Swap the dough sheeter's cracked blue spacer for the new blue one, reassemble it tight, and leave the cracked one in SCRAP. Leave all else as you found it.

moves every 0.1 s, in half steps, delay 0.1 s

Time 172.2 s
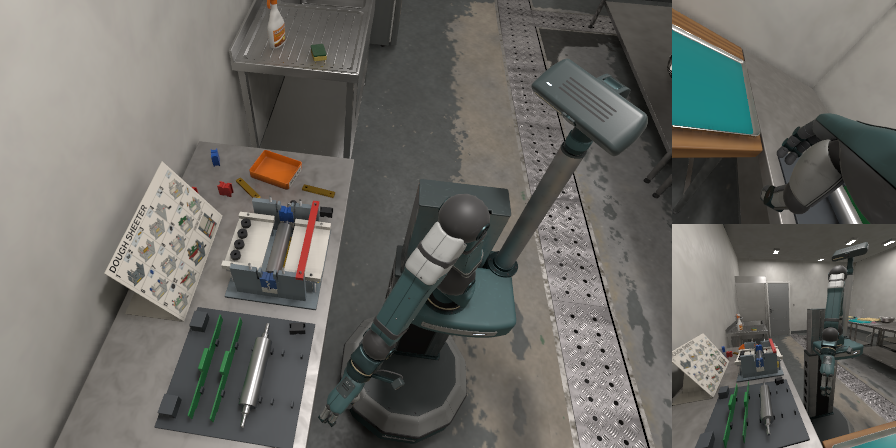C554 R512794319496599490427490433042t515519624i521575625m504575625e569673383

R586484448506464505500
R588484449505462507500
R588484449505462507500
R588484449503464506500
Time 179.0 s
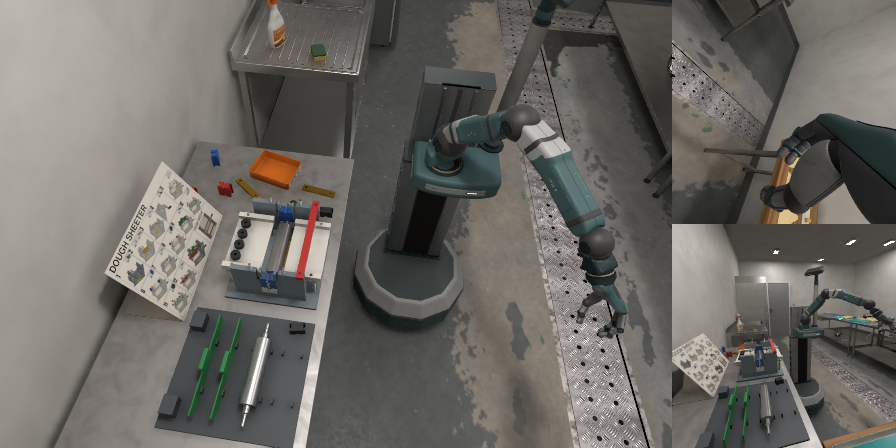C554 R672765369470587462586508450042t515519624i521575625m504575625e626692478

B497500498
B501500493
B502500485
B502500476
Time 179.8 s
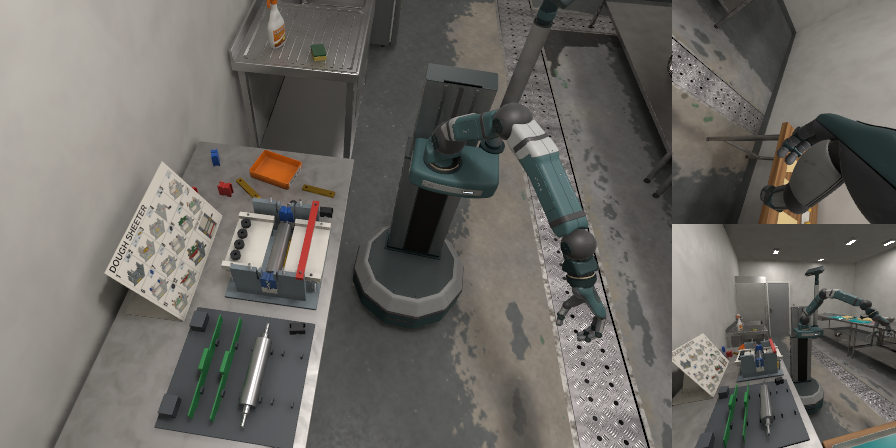C554 R655765365466587465581508442042t515519624i521575625m504575625e619692478

R498500499 B505500438
R497500501500500500500 B506500432
B506500427
B506500423
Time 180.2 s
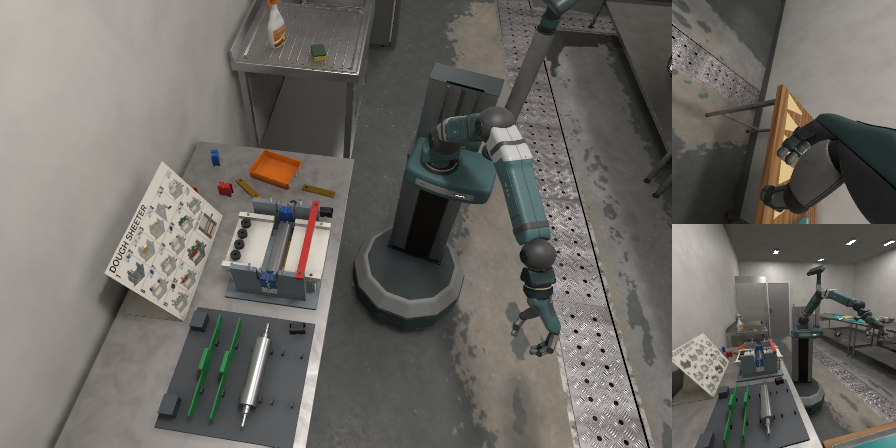C554 R621765356460587472569508428042t515519624i521575625m504575625e606692474

B506500420
B507499417
R498498500 B508499415
B508499414
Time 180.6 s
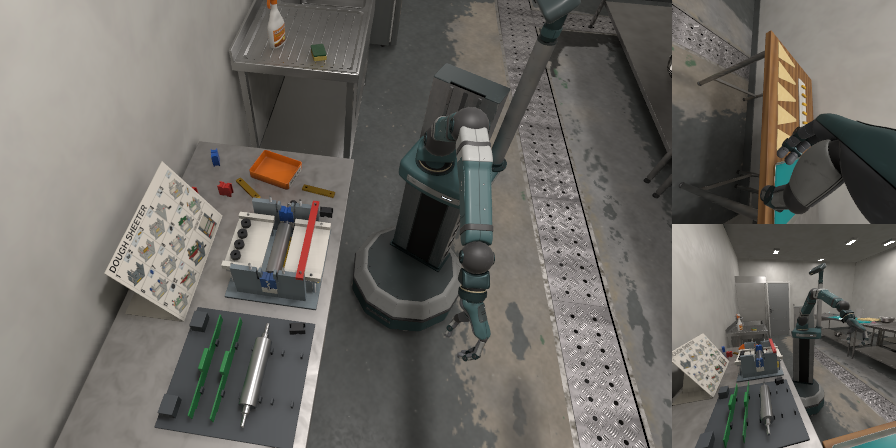C554 R582765355456587480553508416042t515519624i521575625m504575625e589692473

B507499414
B507499415
B507499417
B506499421
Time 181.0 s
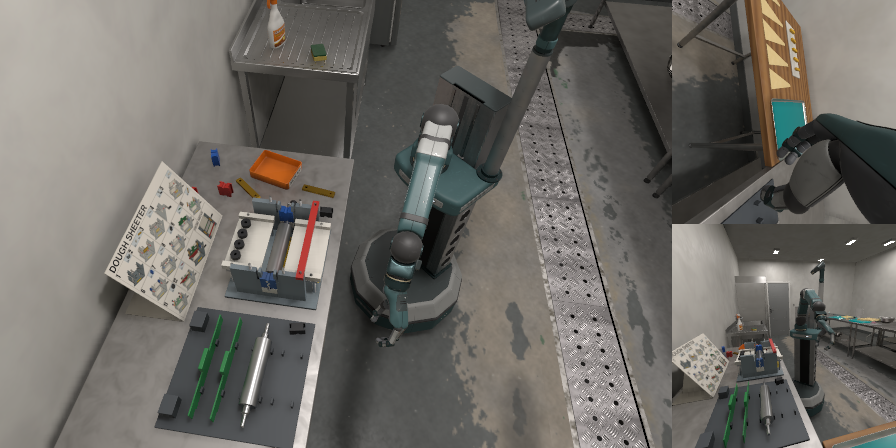C554 R528765366452587493528508404042t515519624i521575625m504575625e570692476

B506499425
B506499429
R500500500 B506499434
B505500440
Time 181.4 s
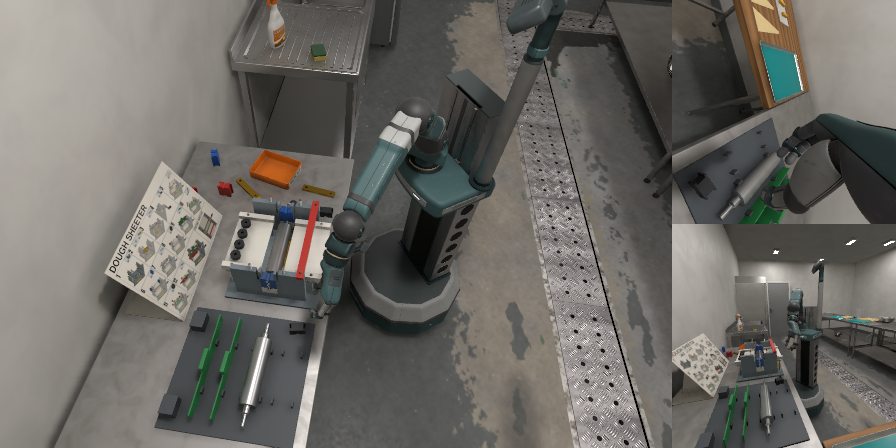C554 R489765385451587504506508400042t515519624i521575625m504575625e554692483

B504500447
B503500454
B503500462
R502500499 B503500470
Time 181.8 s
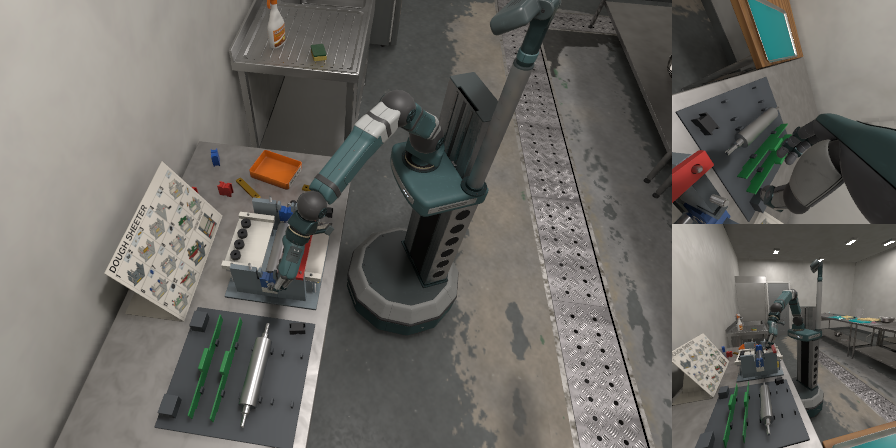C554 R466765401453587511491508401042t515519624i521575625m504575625e545692490

B502500478
B501500487
R503498500
hold
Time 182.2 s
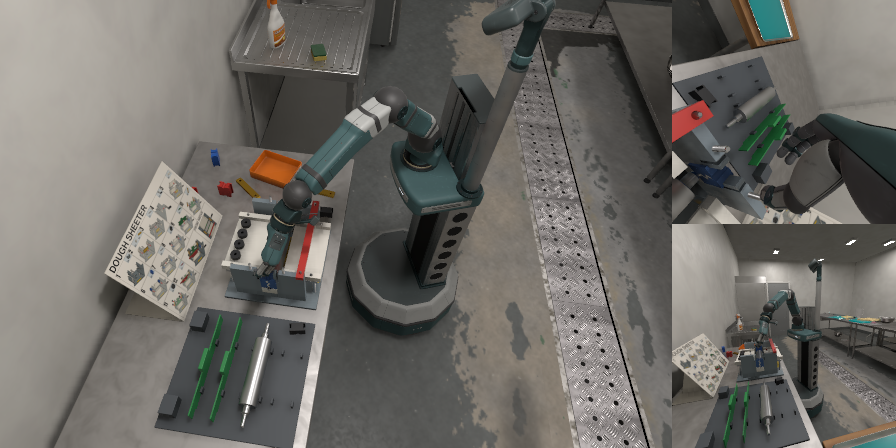C554 R455765412454587515483508402042t515519624i521575625m504575625e541692493

R500500500
hold
hold
hold
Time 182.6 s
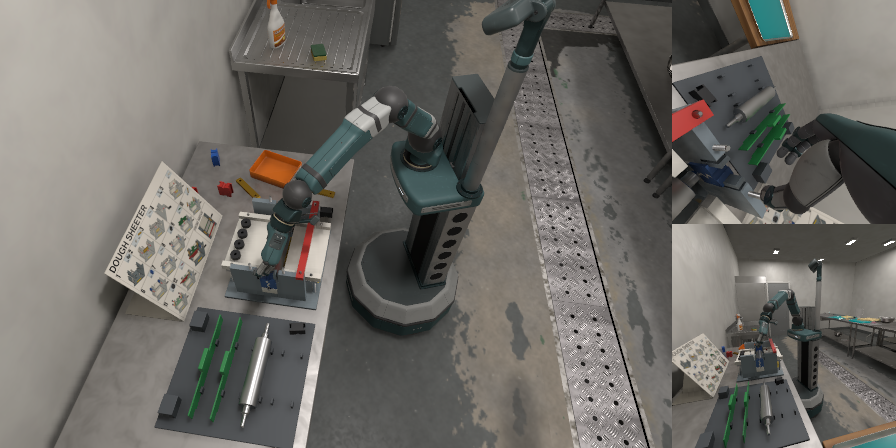C554 R455765412454587515483508402042t515519624i521575625m504575625e541692493

Ri500501501
Rt499495502i499506502m500493497
Rt500485502i498517502m500479485
Rt500476500i496524499m501469464
Rt500475498i495524497m502476457
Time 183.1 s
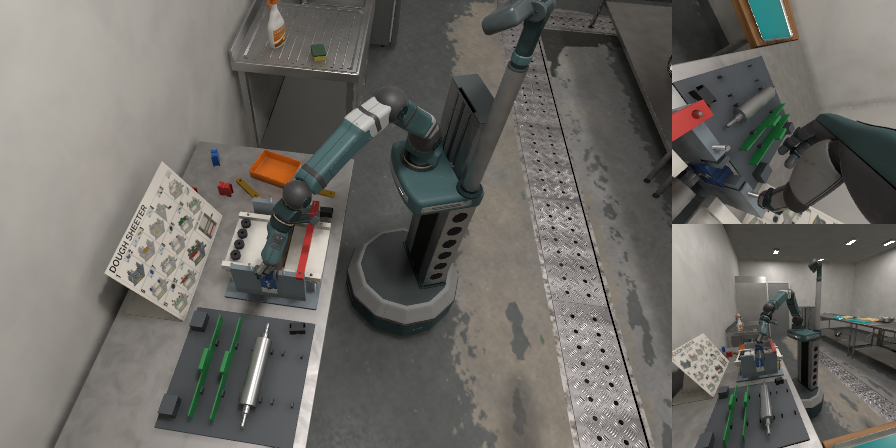C554 R455765412454587515483508402049t515510626i520586628m504561617e541692493

Rt500482497m502488469
Rm501498483
Rm500500493
hold
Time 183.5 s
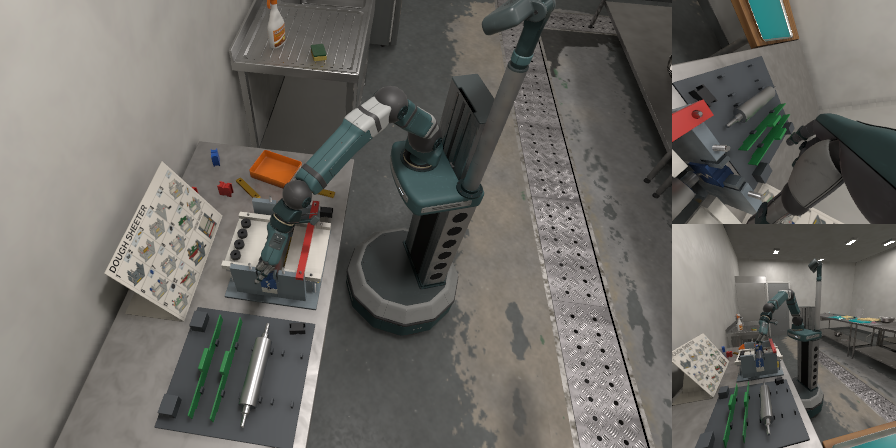C554 R455765412454587515483508402071t515489623i515605624m506543577e541692493

Rm500500498
hold
R494504508t500517502i500483502
R486514523501502501500i500482502
R480524532501504501500t500515501
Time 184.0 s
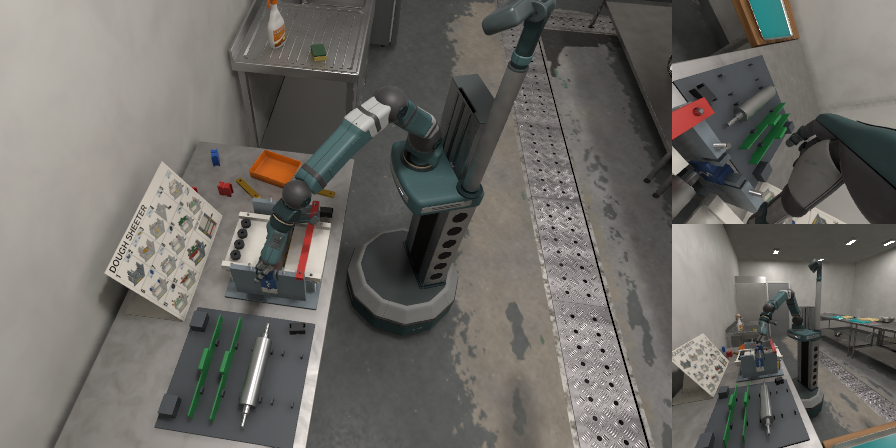C554 R454766413454587515483508402060t515495624i515597625m506543575e541692494

R481530530t500510500i500489500
R486536521501502501500t500511500i500489500
R494540508t500513500i500489500
R499532501t500505500i500497500
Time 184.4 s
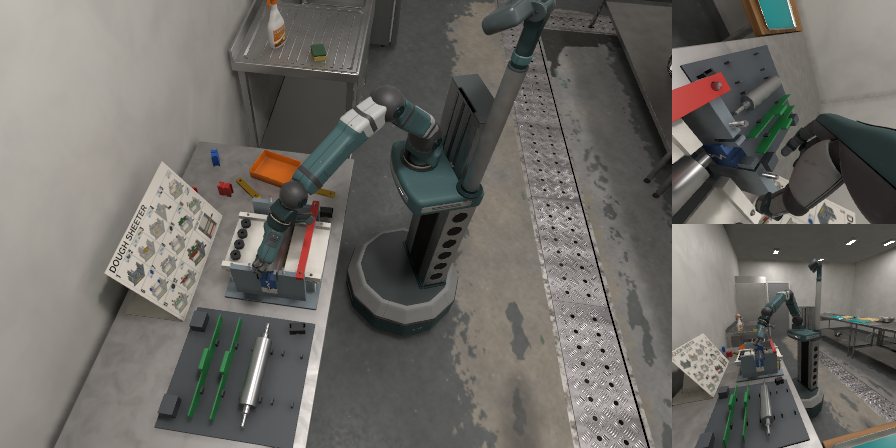C554 R451773418453587517481509402037t515511625i515581626m506543575e539692495

R500516500t501519497i501484497m500500497
Rt500502500i500498500m500500499
Rt500499500i500498500m500500501
Rt499495501i499505501m500500502
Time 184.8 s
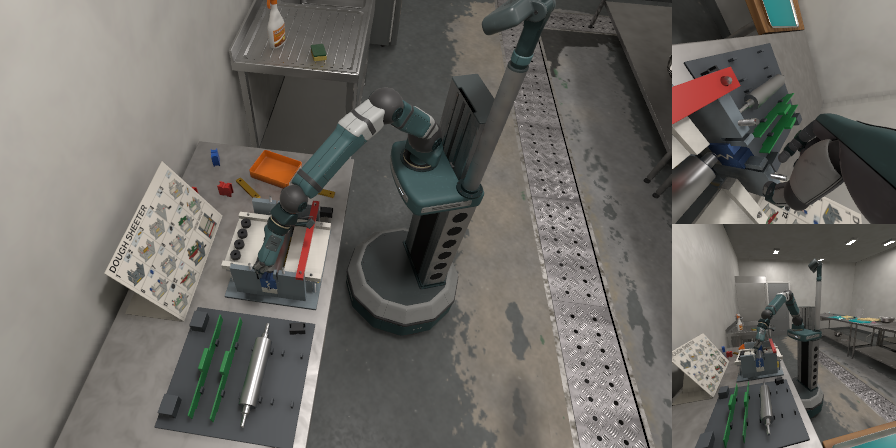C554 R450776418453587517481509402020t515523624i516571625m506543573e538693494

R501508499t500498500
R504524496
R509538492500498500500
R510544491
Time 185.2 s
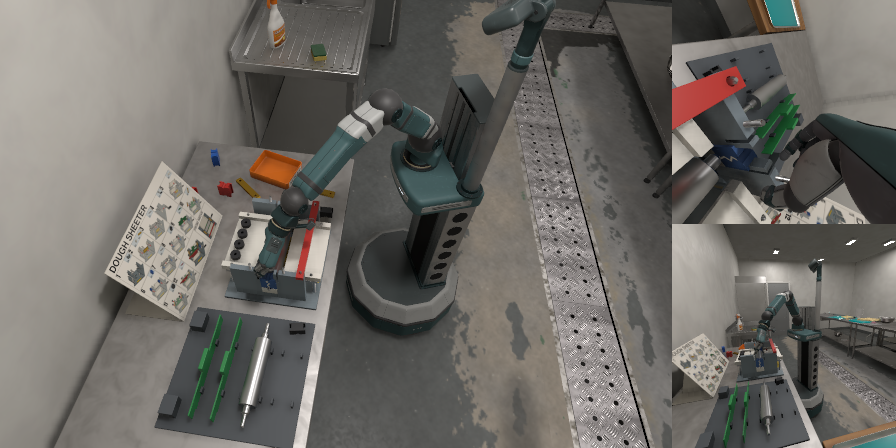C554 R451779418453587517481509402026t515519624i515574625m506543575e537694493

R510546491500498500500
R507546493
R504538496t500506500i500495500
R501530499
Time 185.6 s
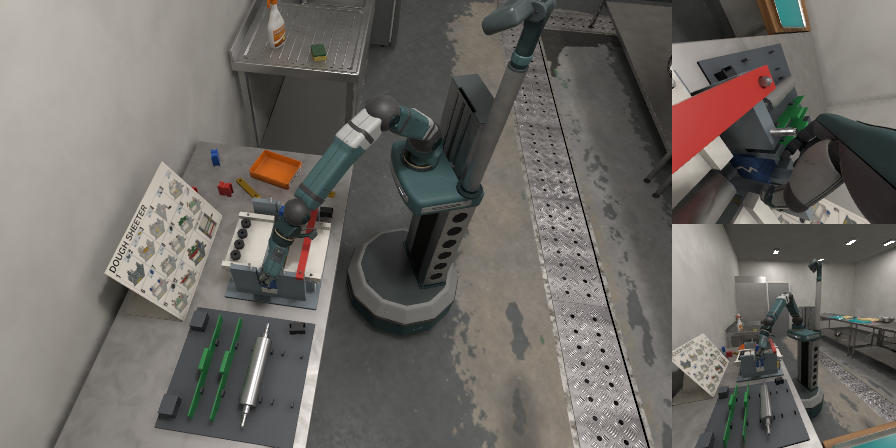C554 R453789416453587516482509402025t515519624i515574625m506543575e536697491

R501518499i500495500
R500508500t500504500i500495500
Rt500504500i500495500
Rt500504500i500494500
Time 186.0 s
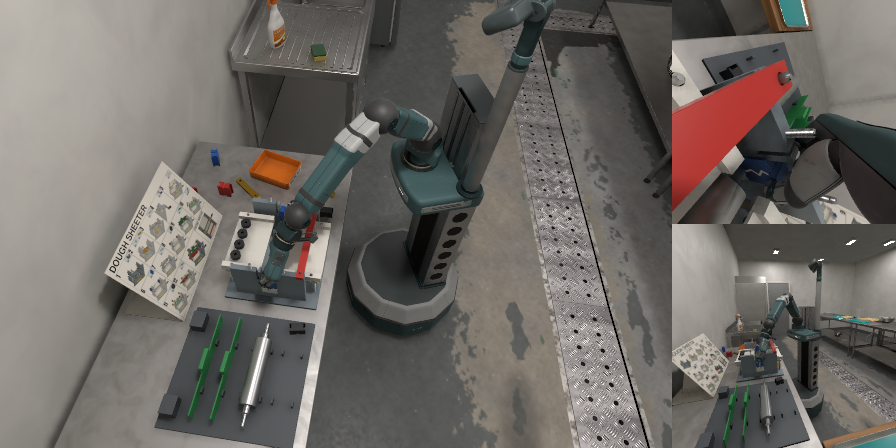C554 R453792416453587516482509402016t515525624i515568626m506543575e535699490

Rt500504500i500494500
Rt499500500i500499500
Rt500506498i501494498m500500499
Rt501512497i502488496m500500497
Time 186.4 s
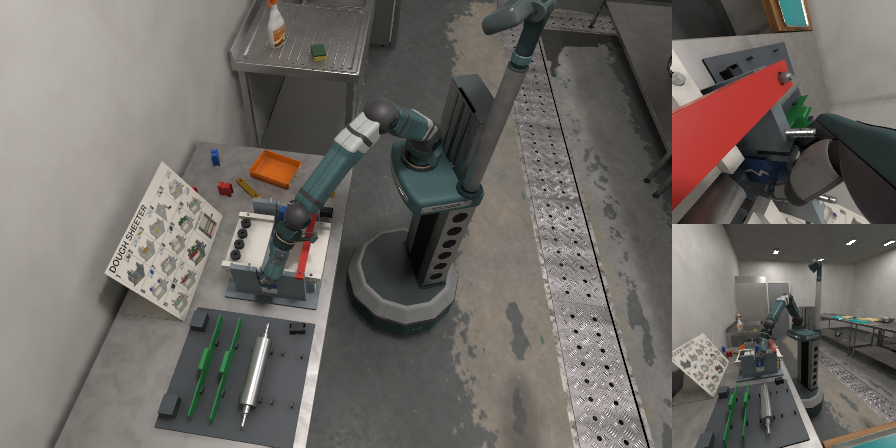C554 R453792416453587516482509402013t515527625i515565626m506543575e535699490

Rt501516495i502484495
Rm500500497
Rt501516496m500500497
R500488500m500500497
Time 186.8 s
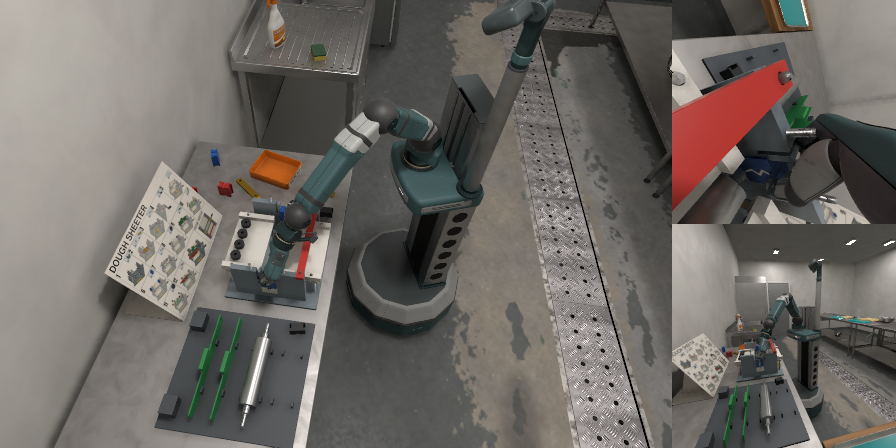C554 R453792416453587516482509402010t515529624i515564625m506544571e535699490

R500466500t502515496m500500497
R501448501m500500497
R501438501
R500438500m500500497
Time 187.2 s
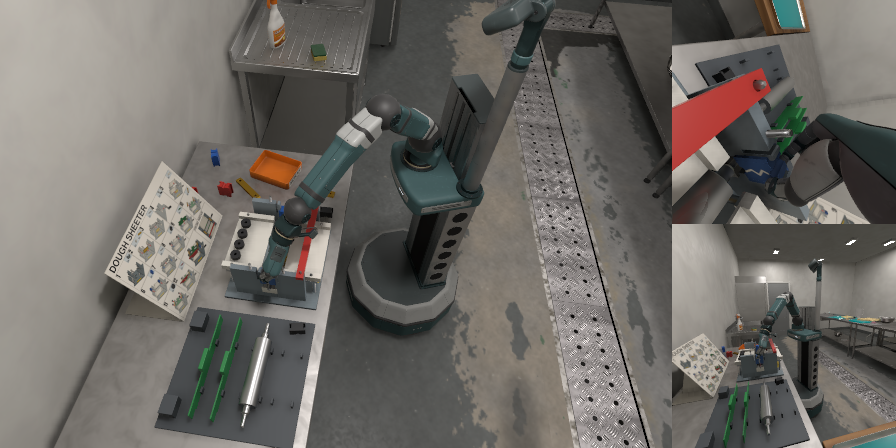C554 R453786416453587516482508402010t515529624i515564625m507544568e536696491

R500434500
R500438500m500500497
R500448503
R500452503
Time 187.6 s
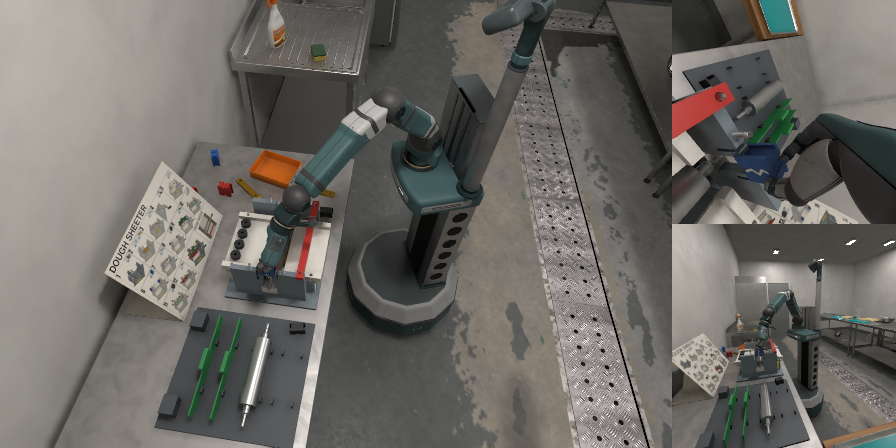C554 R453772416453587516482509402010t516529624i515564625m507544565e539693494

R500446506t501515496m500501498
R499438523500502500500
R498432545500506500500
R496446571500510500500
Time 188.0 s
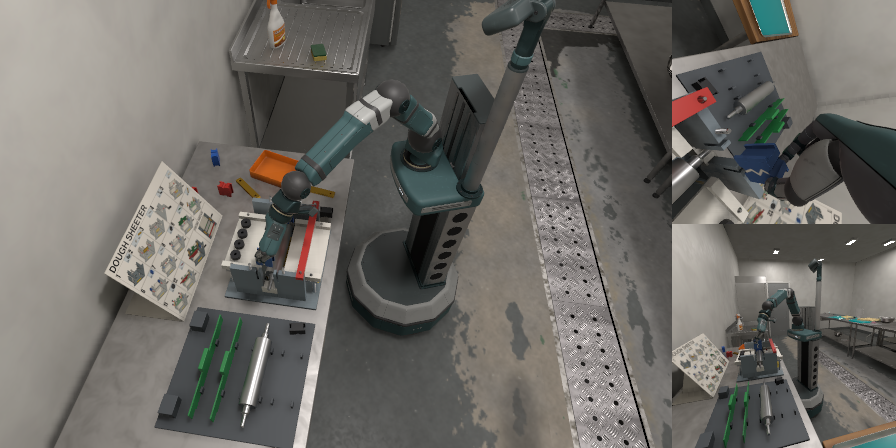C554 R453760419453587517481509402011t516529624i515564625m507545563e542689497

R497470592501512499500
R495492605501514499500
R493502609500516500500
R494508610500516500500
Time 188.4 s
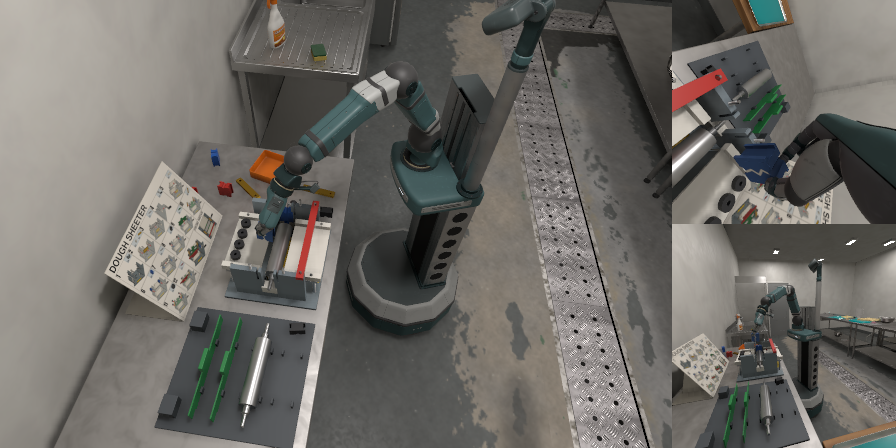C554 R452755438455587521473509404011t516529624i515564625m507545562e547682507

R494510610501518499500
R494510610501518499500
R493510612500518500500
R493508612500520500500
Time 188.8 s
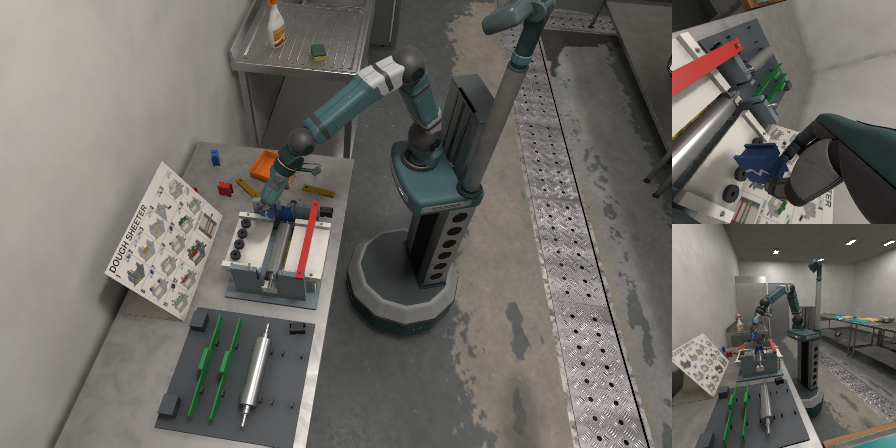C554 R452757461458587526461509408011t516529624i515564625m507545562e553677516

R493508612501520499500
R493508612501520499500
R493508612500520500500
R493508612500522500500
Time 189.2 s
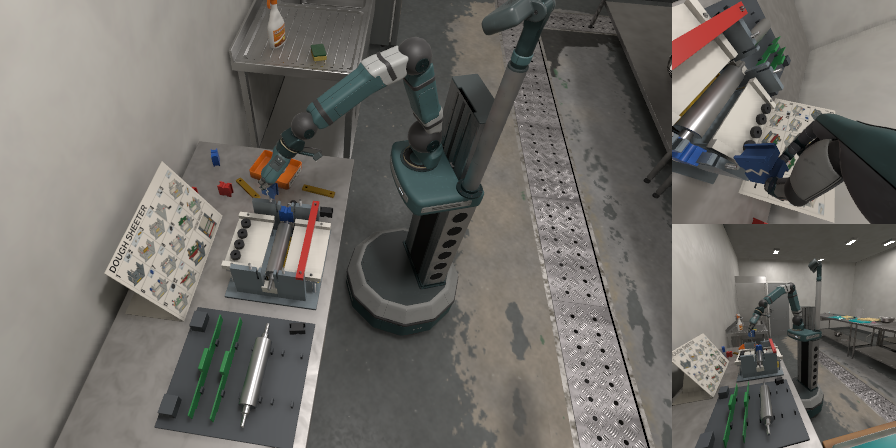C554 R451759483462587532448509415011t516529624i515564625m507545562e557674523

R493508612500522500500
R491510613501522499500
R493508612501522499500
R494510613500524500500
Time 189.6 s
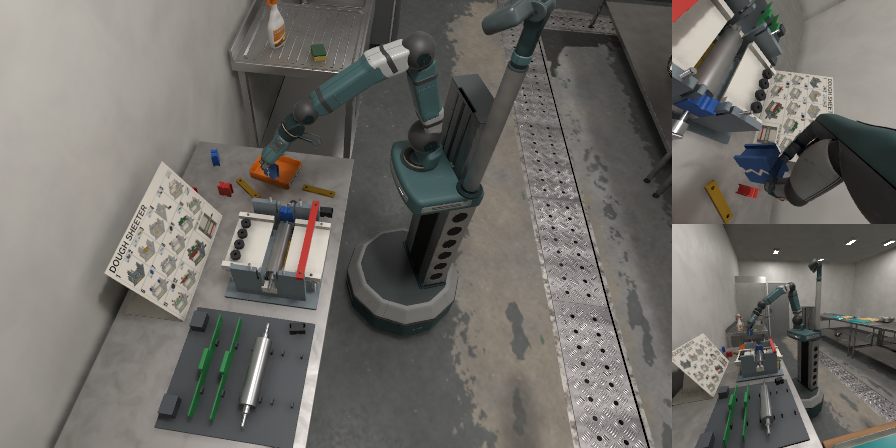C554 R450761506468587537435509424011t516529624i515564625m507545562e560673528

R494510613501524501500
R494514613503522500500
R493520612501522499500
R493534606500522500500
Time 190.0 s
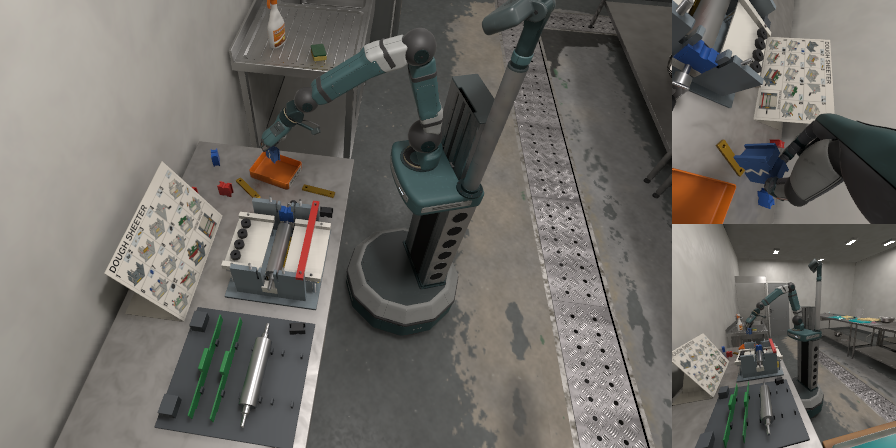C554 R449764529475587543423509436011t516529624i515564625m507545562e561672532

R495552599500520500500
R496570585501518501500
R497586568500514500500
R498594548500510500500
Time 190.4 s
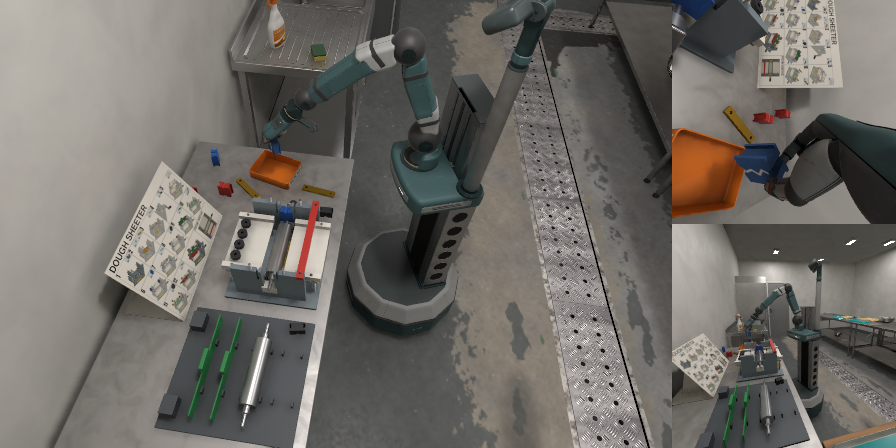C554 R449773545480587545416509447011t516529624i515564625m507545562e555674535

R500598530
R501588516501502501500
R501568507
R501542501500500500500
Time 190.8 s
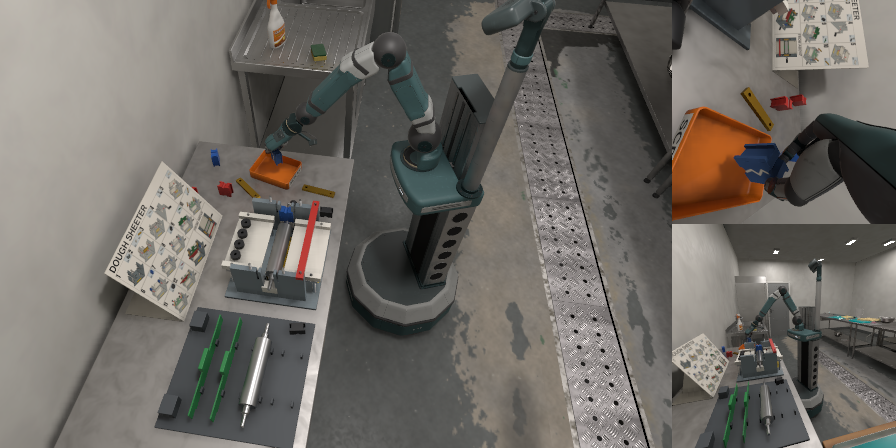C554 R448793552482587546413509451011t516529624i515564625m507545562e542680538

R501518499
Rt500514496i503484495
R500500500
hold
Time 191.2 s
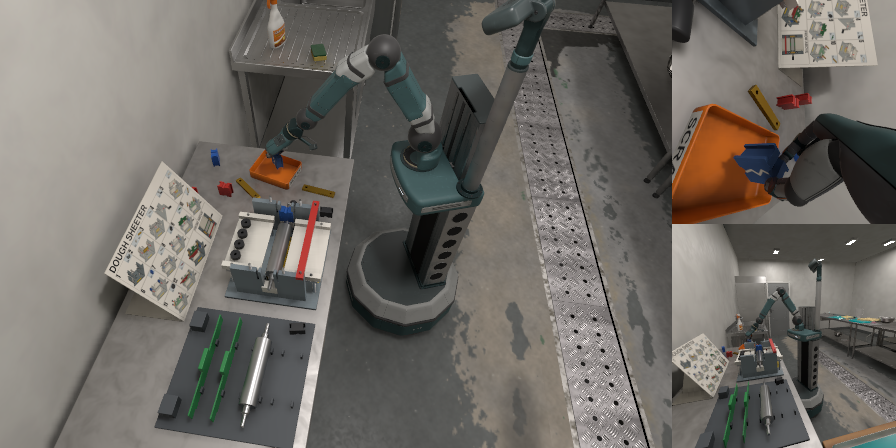C554 R449798553482587547413509451011t515529624i515564625m507545562e538682539

R500510500
R500526500
R500542500
R499548501
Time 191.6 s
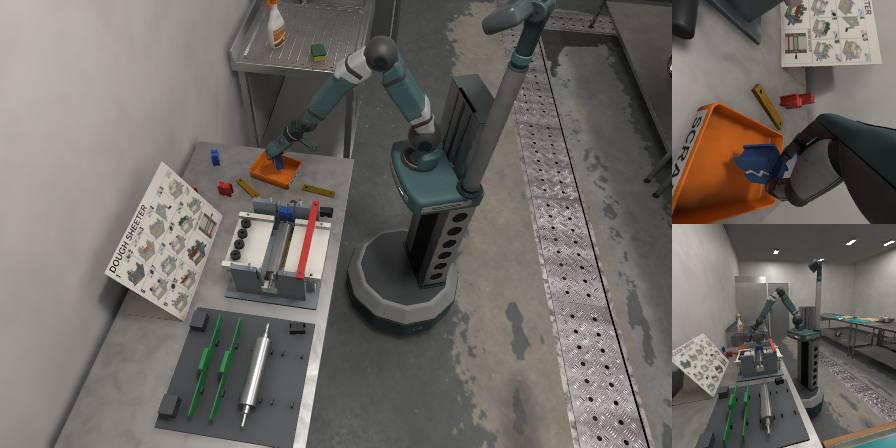C554 R449801553483587547413509451011t515529624i516564625m507545562e536683539

R500544500
R500532500
R500518500
R500508500
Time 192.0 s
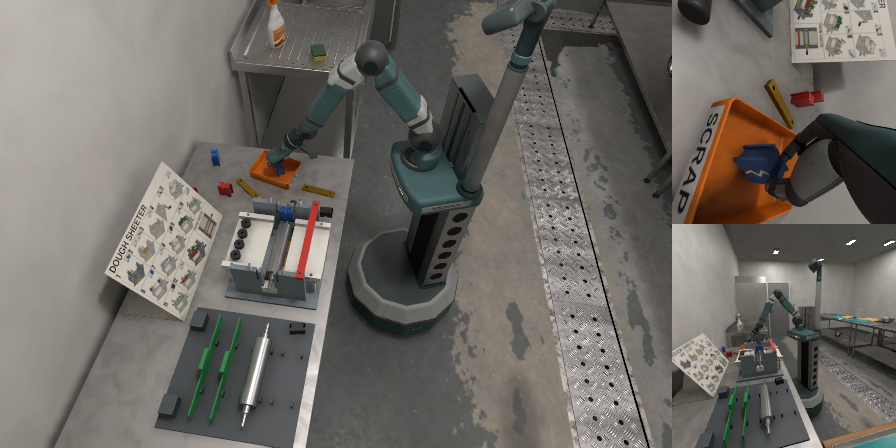C554 R448810553483587547413509451011t515529624i516564625m507545562e530687540

hold
hold
Rt501511497i501488496
Rt500504499i500496499
Rt500499500i500501500
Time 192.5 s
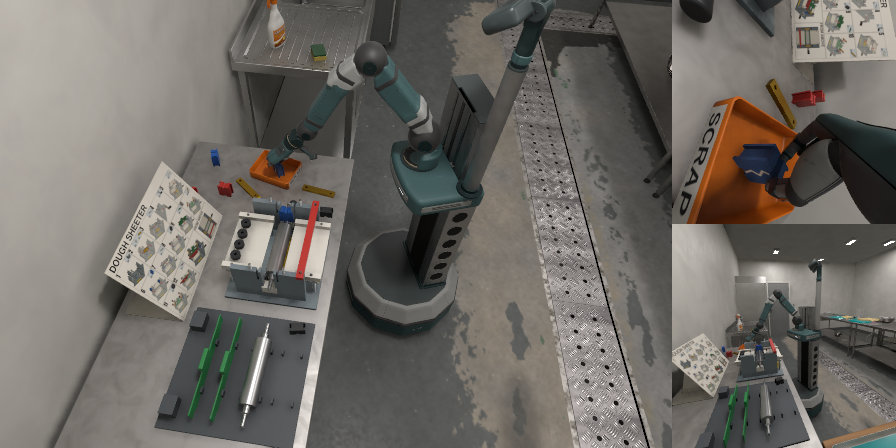C554 R448811553482587547413509451011t515529624i516564625m507545562e529688540

Rt500497500i501503500
Rt500495500i501505500
Rt500490500i500510500m500499505
Ri499508500m500499506
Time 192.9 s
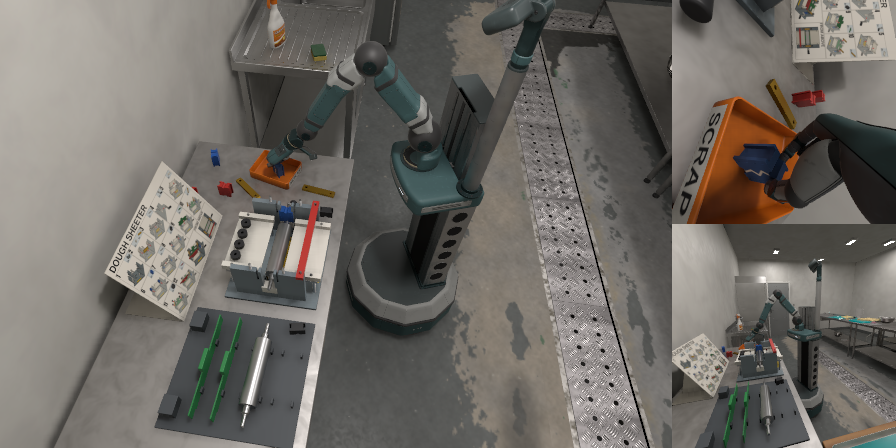C554 R448811553482587547413509451016t514526624i516567625m507545562e529688540

Rt500495500
Rt501499500m500500506
Rm500500506
R500498500
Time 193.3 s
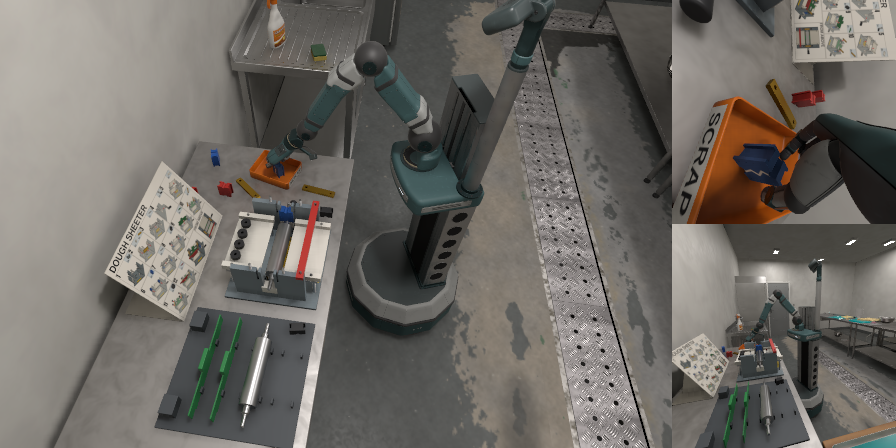C554 R448811553482587547413509451026t514518624i515575625m507544569e529688540

R491482502497502500500
R477466505494506500500
R446466511492512500500m500500501
R417478518489514499500
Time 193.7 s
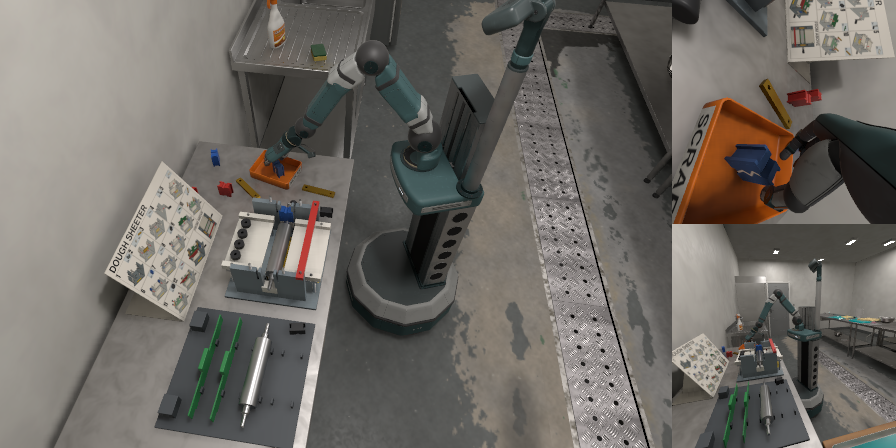C554 R446807553484588545412508453026t515519624i515575625m507544573e531687540

R398488522487516498500
R393488522486518499500
R390486521486518502500
R390488521486518502500
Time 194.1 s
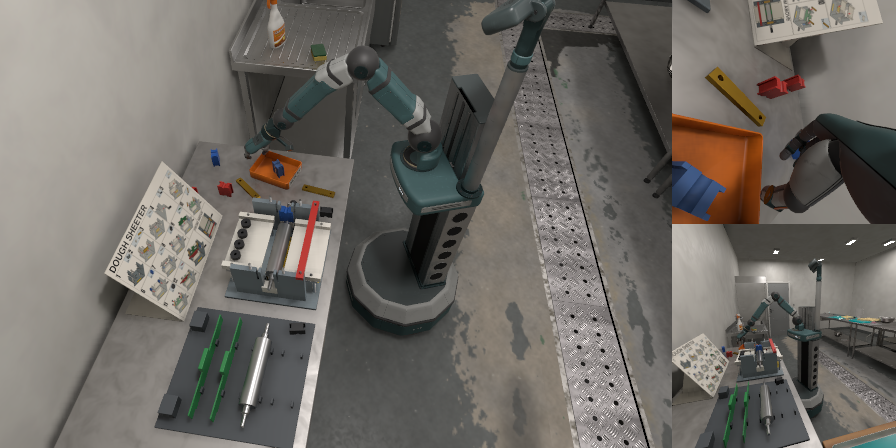C554 R430804557489591540408506461026t515519624i515575625m507544574e523694542

R388490523487518501500
R388490523487518501500
R390488521486518502500
R397490520489518502500
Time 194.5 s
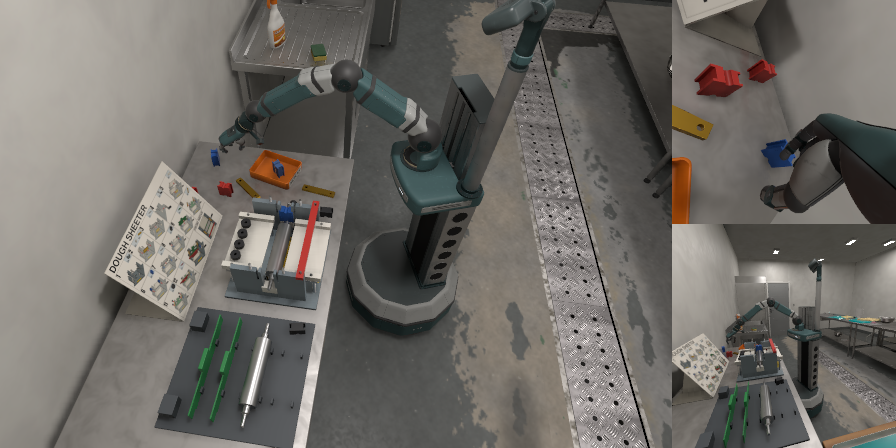C554 R404802562495595531403503475026t515519624i515575625m507544574e511708544

R416498517491514502500
R440510511493510501500
R467526505
R489536502
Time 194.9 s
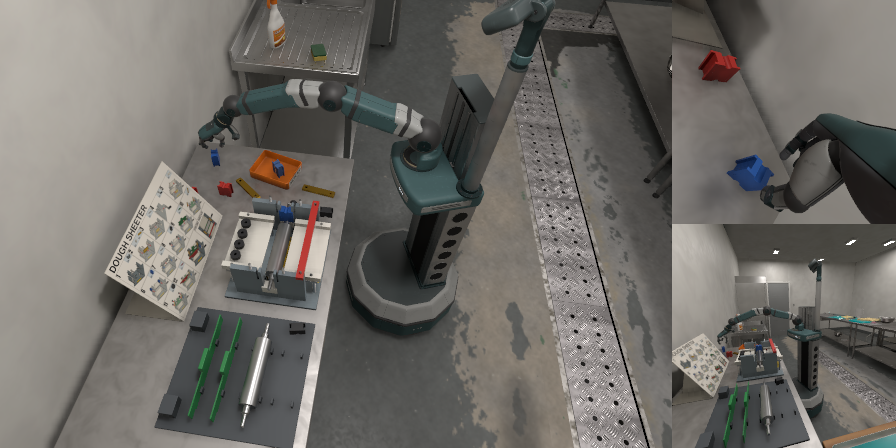C554 R386801565498597523401501485026t515519624i515575625m507544574e501729547

R497526500
R500510500
hold
hold
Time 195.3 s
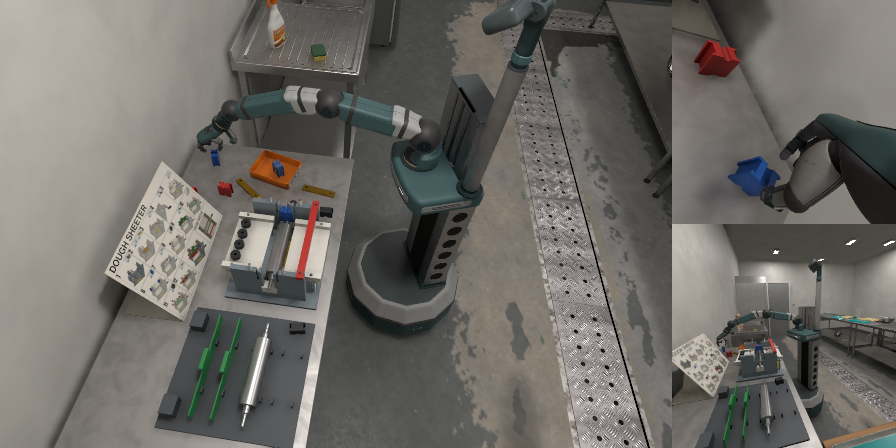C554 R385806565497597523401501486026t515519624i515575625m507544574e499734547

R501482499504494502500
R504466499508490503500
R506472497508490503500
R504494499506494500500
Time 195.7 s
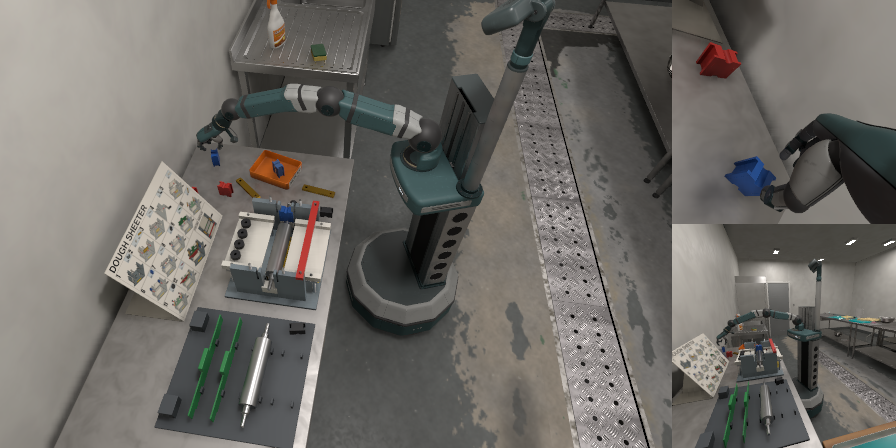C554 R385803565495596526402500482026t515519624i515575625m507544574e500731547

R500518500
R500532500
R501526501
hold
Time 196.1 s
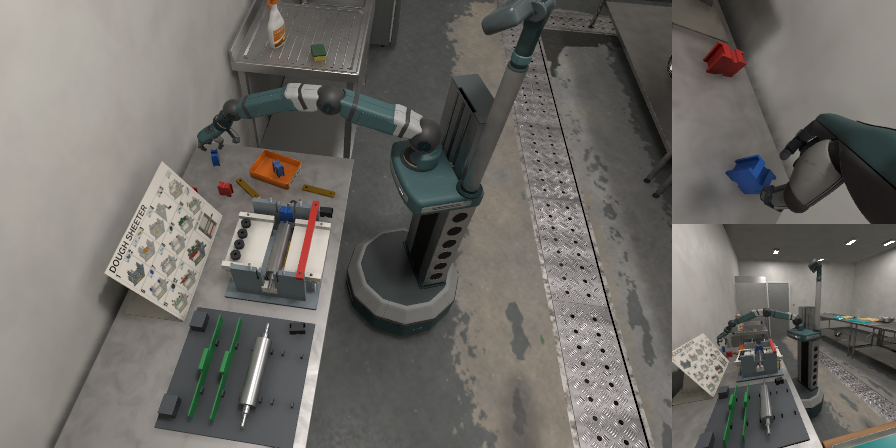C554 R385805565494596528402500480026t515519624i515575625m507544574e500730546

hold
hold
R499510499
R499522499501498501500
R500526500
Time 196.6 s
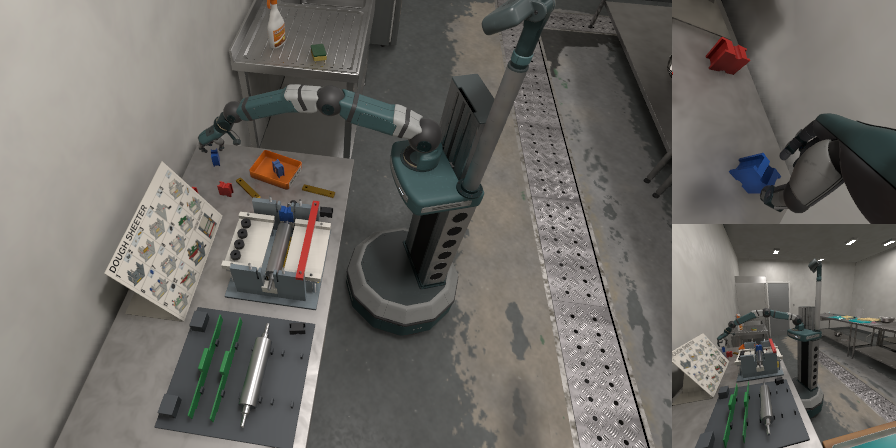C554 R386807565494596528402500480026t515519624i515575625m507544574e500731547

R500524500t500505500i500495500
R500522500
R500520500i500495500
R500512500t500504500i500495500
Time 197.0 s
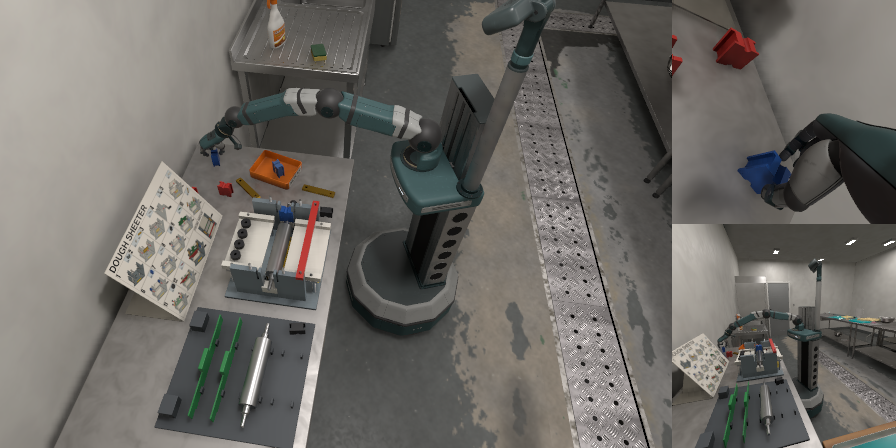C554 R385812565494596529402500479023t515521624i515573625m507544574e499734547

Rt500503500i500495500
Rt500504500i500495500
Rt500504500i500495500
Rt500504500i500495500
